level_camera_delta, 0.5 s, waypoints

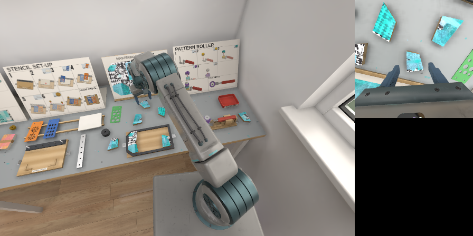R -202 705 636, -1 100 0, -83 -1 -55, 70. Base. Camera 1564, 0 82 58, 100 0 0

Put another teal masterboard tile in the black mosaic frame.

R499536500500495500492 B500500500
